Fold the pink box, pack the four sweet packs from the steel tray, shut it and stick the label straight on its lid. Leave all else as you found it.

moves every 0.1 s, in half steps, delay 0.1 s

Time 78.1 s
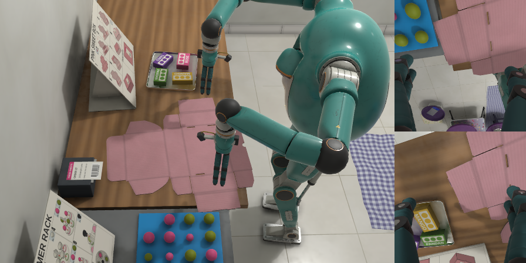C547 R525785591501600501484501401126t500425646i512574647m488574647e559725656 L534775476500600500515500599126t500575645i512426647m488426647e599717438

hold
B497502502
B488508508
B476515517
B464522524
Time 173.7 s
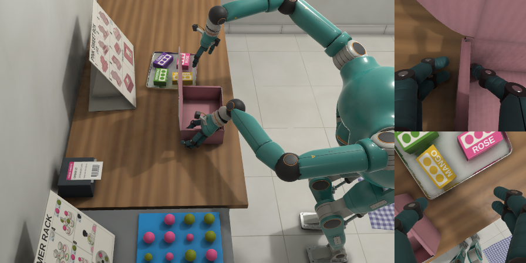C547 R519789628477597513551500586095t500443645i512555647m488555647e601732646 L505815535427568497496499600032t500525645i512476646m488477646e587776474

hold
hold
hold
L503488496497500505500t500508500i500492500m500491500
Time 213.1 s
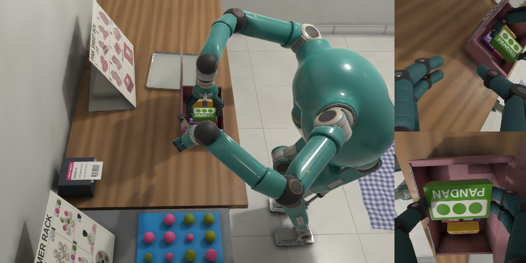C547 R520793549500600500400500498083t500448646i512548647m488548647e546738619 L505777504477576561574472562048t500533645i512468646m488468647e581767445

R500564492
R500566492
R500560498
R501546506
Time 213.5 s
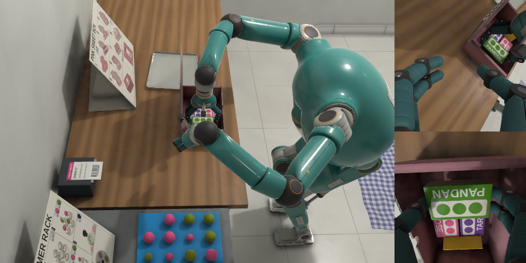C547 R520807548500600500400500498083t500448646i512548647m488548647e544745618 L505777504477576561574472562048t500533645i512469646m488468647e581767445

R500530510t500507500i500494500m500494500
R498514508t500502500i500498500m500498500
Rt500499500i500501500m500501500
Rt500498500i500502500m500502500
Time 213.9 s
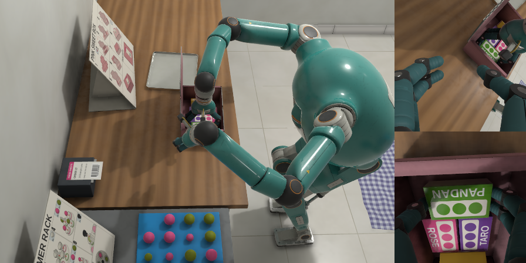C547 R520813549500600500400500498084t500447646i512548647m488548647e543747619 L505777504477576561574472562048t500533645i512469646m488468647e581767445

Rt500497500i500504500m500504500
Rt500496500i500504500m500505500
Rt500495500i500506500m500506500
Rt500497500i500505500
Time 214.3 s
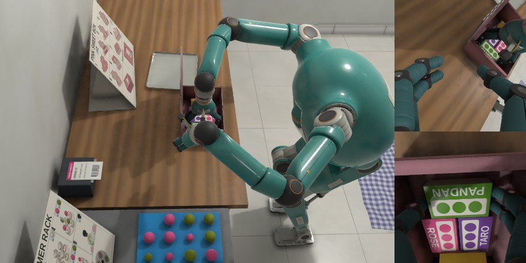C547 R520813550500600500400500498092t500443646i512552647m488553647e543747620 L505777505477576561574472562048t500533645i512469646m488468647e581767445

Rt500499500
hold
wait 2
R500492500m500501500
R500454500
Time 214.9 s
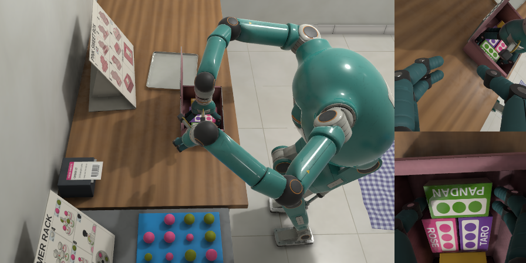C547 R520813549500600500400500498097t500442646i512556647m488556647e543747620 L505777504477576561574472562048t500533645i512469646m488468647e581767445

R502416502t500506500i500497500m500497500e514450503
R512406511t500513500i500489500m500490500
R522412523
R535426540500500500500i500489500m500490500
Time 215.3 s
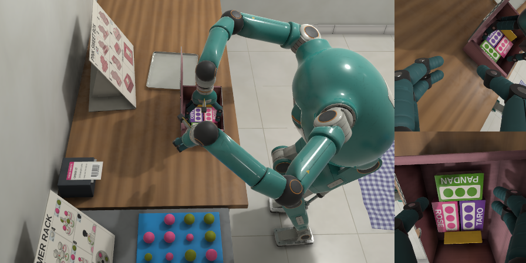C547 R522796551500600500400500498084t500450646i512550647m488551647e546736622 L505777504477576561574472562048t500533645i512469646m488468647e581767445

R543438552498502502500t500504500i500489500m500489500
R540454553494506501500t500503500i500489500m500489500
R529466549489512502500t500505500i500489500m500489500
R510478543485518503500t500507500i500495500m500495500
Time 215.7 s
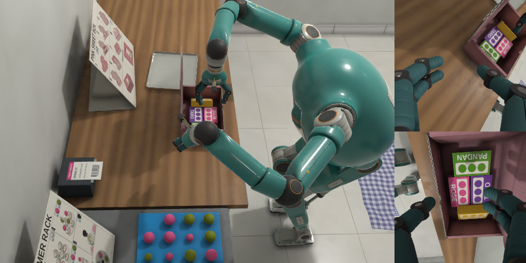C547 R530783562499600496400499501066t500456646i512538647m488539647e549730638 L505777505477576561574472562048t500533645i512468646m488468647e581767445

R497486536479522502500t500510500i500496500m500495500
R491492533477524501500t500503499i500497499m500497499
R489494533475526503500t500502500i500498500
R489494533475526501500t500502500i500498500e524508572
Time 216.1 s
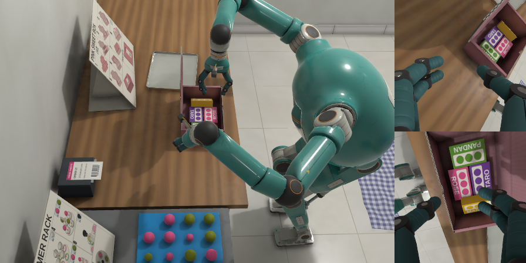C547 R529780569494598481402498519052t500463645i512533647m488533647e553732654 L505777504477576561574472562048t500533645i512468646m488468647e581767445

R489494534476524499500t500506500i500496500m500496500e527508569
R489494533474524499500t500501500i500499500m500499500
R489494533474524499500t500504499i500497499m500497500
R489494533474524497500t500501500i500502500m500502500
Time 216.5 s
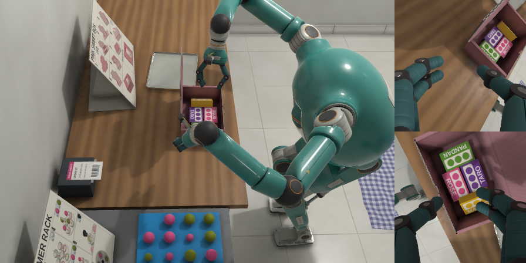C547 R527779576489593464407504537047t500466645i512530647m488530646e559734669 L505777504477576561574472562048t500533645i512469646m488468647e581767445

R489494533472522496500t500501500
R489494533472522496500
R489494533473522494500t500499500
R489494533471520492500
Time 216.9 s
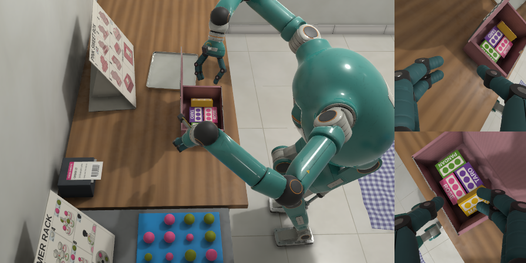C547 R524777583484584448415516551047t500467645i512532647m488532646e567739681 L505777505477576561574472562048t500533645i512469646m488468647e581767445

R490496531473518492500
R494496517484512497500
hold
hold
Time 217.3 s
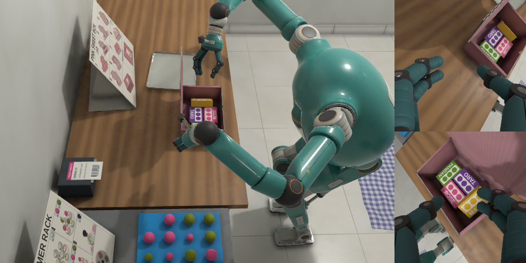C547 R523776588481576437422527557048t500467645i512532647m488532646e572741687 L505777505477576561574472562048t500533645i512469646m488468647e581767445

R500502500
hold
hold
hold
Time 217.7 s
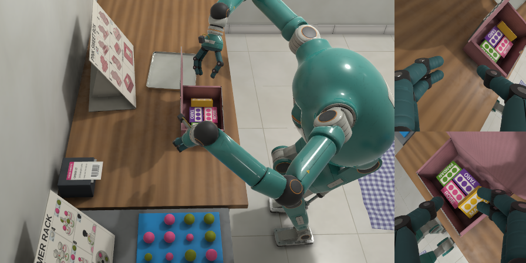C547 R523776588481576438422527557048t500467645i512532647m488532646e572742687 L505777504477576561574472562048t500533645i512468646m488468647e581767445

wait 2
R501512486506512491500
R502522470512522482500
R504524462515526478500e462478454
R503524464516528481500
